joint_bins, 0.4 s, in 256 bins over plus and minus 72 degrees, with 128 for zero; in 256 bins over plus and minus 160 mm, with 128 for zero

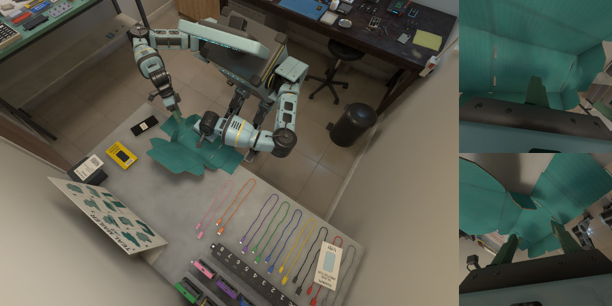R joints 136 46 -93 116 -76 62 -73, 485 -94 968, 15 48 -86, -58 -67 -47, 75. L joints 125 32 -87 107 -82 76 -102, 489 56 916, 3 -30 -95, 7 -95 30, 0. Torso joints 341. Base. Camera 840 504 1883, -34 -27 -90, -61 79 -1

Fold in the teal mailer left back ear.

137 110 122 120 127 137 163 175 122 156 139 137 139 123 107 0 129 128 128 128
